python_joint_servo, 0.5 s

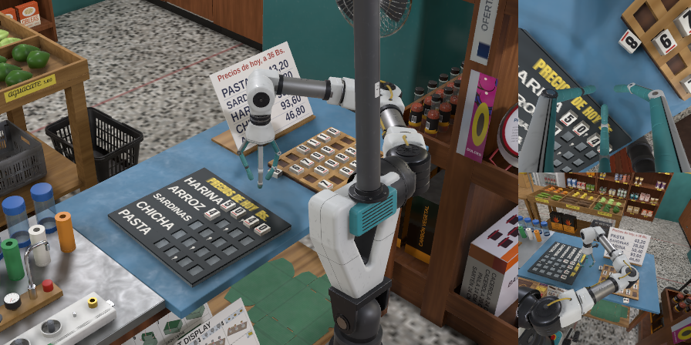R joints 91 46 -78 97 -93 99 31, 547 -162 57, 0 0 -100, -94 -34 0, 42, tips 0 -27 199, 24 14 200, -24 14 200. Torso joints 254. Base. Camera -830 1106 1383, 60 -56 -57, -67 -74 1
arm.servo_j([1.596, 0.795, -1.354, 1.697, -1.625, 1.721, 0.544])
arm.gripper.move(0.042)
arm.move_thumb(0.000, -0.027, 0.199)
arm.move_index(0.024, 0.014, 0.200)
arm.move_middle(-0.024, 0.014, 0.200)
torso.move(0.254)
base.move(0.000, 0.000, 0.000)

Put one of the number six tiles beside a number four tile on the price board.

arm.servo_j([1.581, 1.064, -1.344, 1.673, -1.619, 1.706, -0.417])
arm.gripper.move(0.041)
arm.move_middle(-0.024, 0.013, 0.200)
